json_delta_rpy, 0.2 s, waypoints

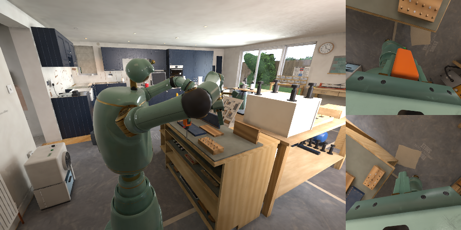R 496 -222 1163, 23 -11 -97, -43 -91 1, 0. L 389 12 1107, 0 -1 -100, 27 -96 1, 42. Base. Camera 142 -837 1431, 17 93 -32, 98 -18 -1

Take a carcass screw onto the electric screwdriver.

{"right": {"position": {"x": 0.2, "y": -0.1, "z": 0.0}}, "left": {"position": {"x": 0.0, "y": -0.2, "z": 0.9}, "grip": 0.29}}
